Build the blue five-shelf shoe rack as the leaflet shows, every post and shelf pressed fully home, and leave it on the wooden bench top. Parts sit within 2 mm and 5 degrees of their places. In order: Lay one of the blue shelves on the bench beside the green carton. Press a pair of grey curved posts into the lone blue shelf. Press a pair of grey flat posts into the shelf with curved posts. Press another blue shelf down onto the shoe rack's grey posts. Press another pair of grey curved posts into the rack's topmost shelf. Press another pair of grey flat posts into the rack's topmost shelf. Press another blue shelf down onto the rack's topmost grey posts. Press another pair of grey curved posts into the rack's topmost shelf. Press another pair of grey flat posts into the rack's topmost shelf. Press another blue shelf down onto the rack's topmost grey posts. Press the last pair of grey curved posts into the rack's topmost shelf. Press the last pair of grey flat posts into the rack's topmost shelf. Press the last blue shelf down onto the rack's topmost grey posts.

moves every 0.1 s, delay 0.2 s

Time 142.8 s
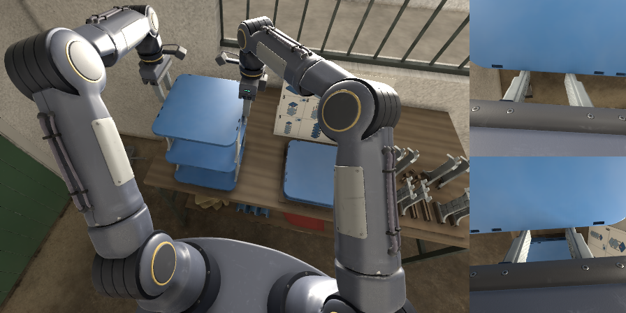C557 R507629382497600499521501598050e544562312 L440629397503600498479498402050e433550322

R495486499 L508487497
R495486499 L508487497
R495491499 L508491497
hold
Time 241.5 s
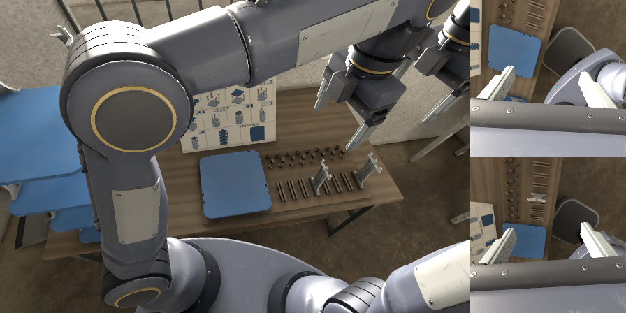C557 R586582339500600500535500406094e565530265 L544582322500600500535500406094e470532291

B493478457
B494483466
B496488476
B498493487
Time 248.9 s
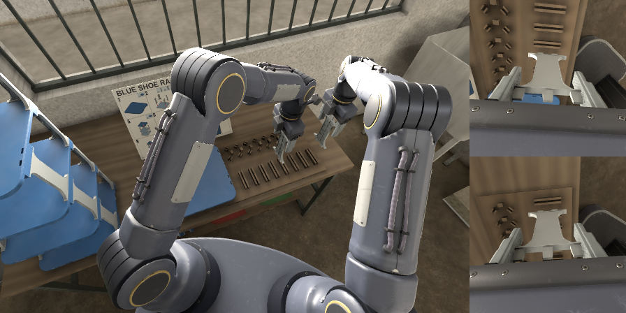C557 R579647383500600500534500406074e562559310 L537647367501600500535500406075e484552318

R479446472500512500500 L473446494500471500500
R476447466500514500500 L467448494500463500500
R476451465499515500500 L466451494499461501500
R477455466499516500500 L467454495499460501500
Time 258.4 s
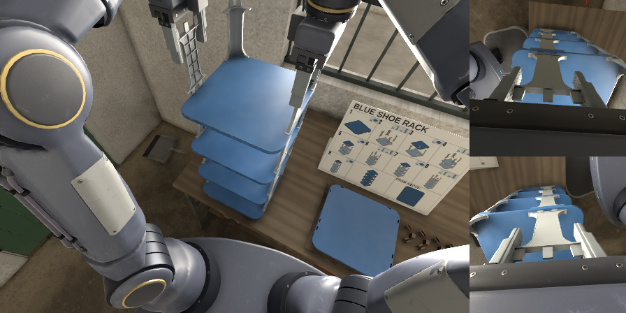C557 R528568331500600499451499413074e548527258 L474568362500600501549499587075e450529289

L500500499
hold
hold
hold
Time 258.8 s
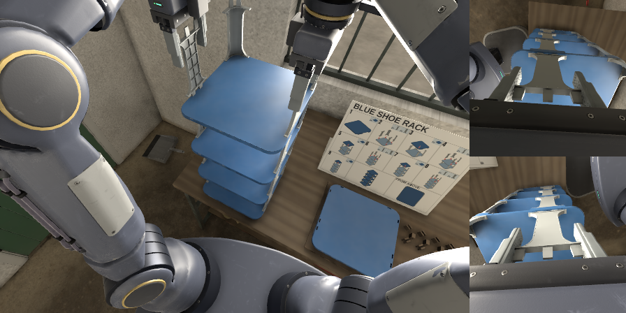C557 R527569331500600499451499413074e548527258 L474569362500600501549499587075e449529289

hold
R500499498
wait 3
R500504498 L500503499
R500508498 L500507499
R500509498 L500509498
R500508499 L500509498
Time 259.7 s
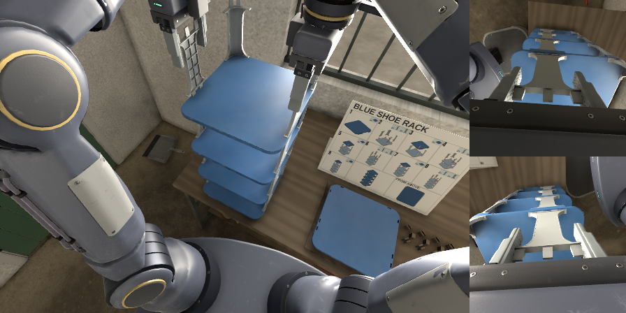C557 R527571331500600499451499413074e549527257 L474570362500600501549499587075e449529289

R500505499 L500505499
R500505499 L500503499
hold
hold
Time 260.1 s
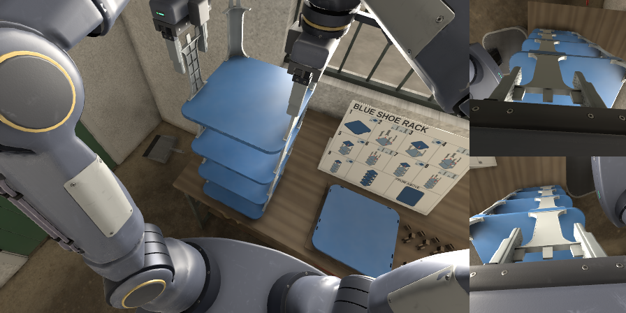C557 R527572332500600500451500413074e549527258 L474572362500600501549499587075e449529289

R500505499500500500520 L500503499500500500520
hold
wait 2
R500499499500500500500
hold
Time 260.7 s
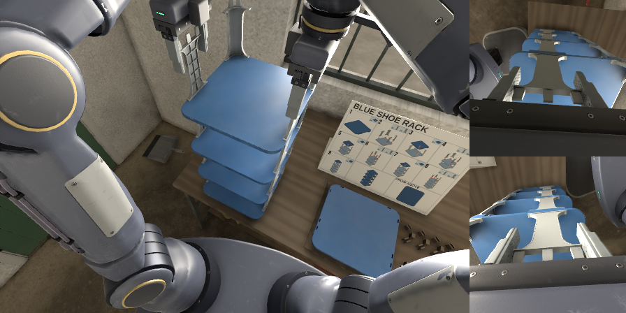C557 R527574331500600499451499413094e549527257 L474573362500600500549500587092e449529288

R500492498 L500491498
R500479499 L500479499
R500470499 L500470499
R501468498 L500468499
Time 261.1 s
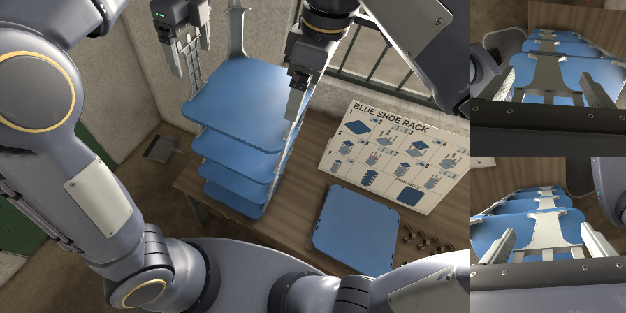C557 R527571331500600499451499413094e549527258 L474571361500600501549499587095e449529289

R507475495 L494475502
R516488491 L485487507
R527495483500496500460 L473495512500503500460
R539497474499490500460 L462497515500508500460
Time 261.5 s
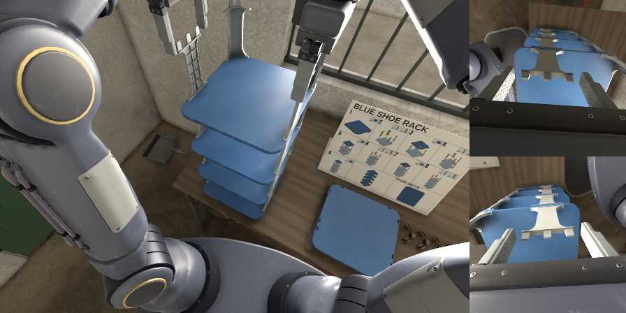C557 R529560330500600500451499413094e549527258 L472559363500600501549499587095e452530293

R540496472499481500460 L461496511500516501460
R530494477498470500460 L470495502499525502500
R516493484498463500464 L482494494499531502500e502499498
R505494491498461499500 L492494490499533502460e511497491
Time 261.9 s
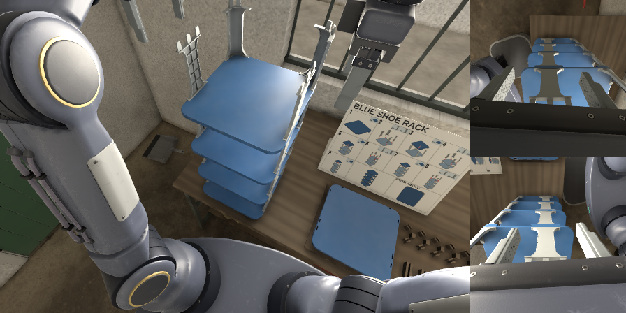C557 R544559321499600498470498405067e562527249 L457558368500600500563500577086e448531297

R499495496498461499500 L499494487500533503500e512496489
R496495500498462499500e489499505 L502495488500532503500e504497489
R494496503498463499500e475497503 L503495489500531502500
R492496505499462498500e465497502 L505495489500532502500
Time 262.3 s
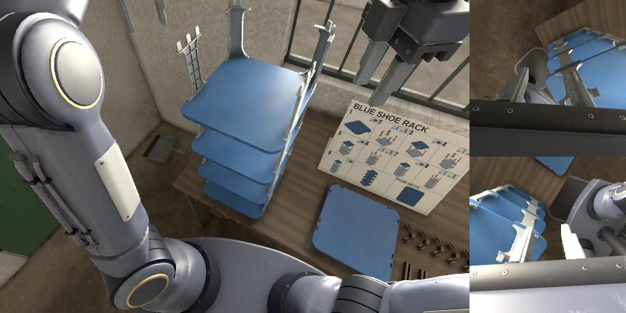C557 R546556318502600496527495404038e561527250 L454556364496600501592503539049e451530292

R492496506499460498500e464499503 L506496489500533502500
R493495508499460498500e475500506 L508496491500533502500
R494496510499459498500e488500509 L510496493501534502500
R495497512500459498500e496501510 L511496494501534502500
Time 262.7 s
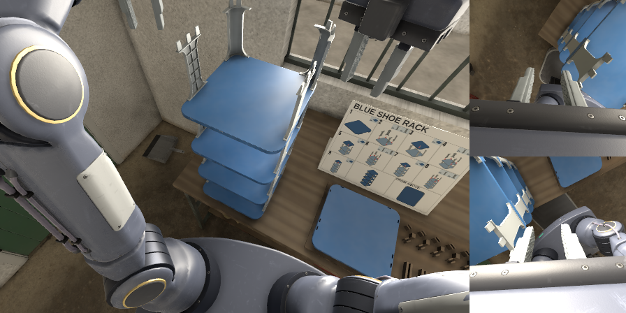C557 R543554321507600496574492434038e549526252 L457554360494600503599506492039e448528288

R497497513500459498500 L512496494501533502500
R499496514501460498500 L513496495502533502500
R501496514501460498500 L516496497502534501500
R504496514501459498500 L518496498502534501500
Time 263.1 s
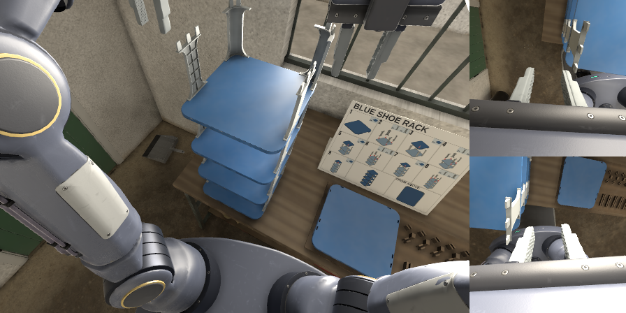C557 R541553326511599501599490487038e548527256 L461553358494600507583509446039e445528286

R508495515501459498500 L521495498502534501500
R514495515502459499500 L526494498502534500500
R521493513502459499500 L532493498502534500500
R530491510502460499500 L538492498502533500500
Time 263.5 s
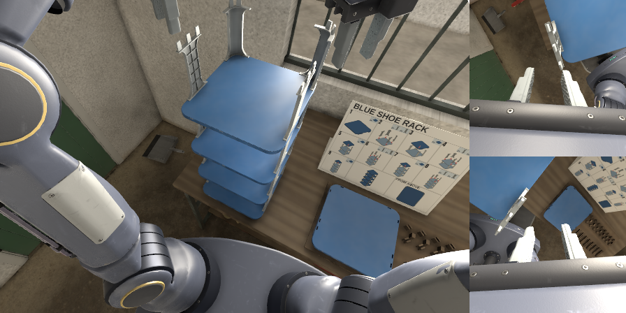C557 R545551334509599510585487552038e552527259 L471551358498599513541513409039e445528285

R540489507502461499500 L546489495502533500500
R550488502502463499500 L555487492502531499500
R551487497502470500500 L554487490502525499500
R542489495502478500500 L544489490502517499500
